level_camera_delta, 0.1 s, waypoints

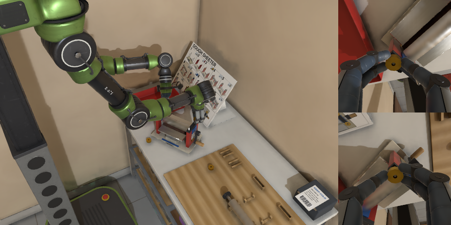R 127 1071 1088, 1 100 -1, 30 -1 -95, 16, tips 0 -18 144, 12 15 145, -12 16 145. L -21 1070 1179, -1 100 1, 13 1 -99, 17, tips 0 18 145, 12 -15 146, -12 -18 146. Base. Camera 1223, 0 69 73, 100 0 0

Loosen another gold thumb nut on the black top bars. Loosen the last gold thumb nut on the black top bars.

R499499500501449501486t500514495i500493498m500491497 L499499500500448499485t500488496i500506498m500507498 B500500500
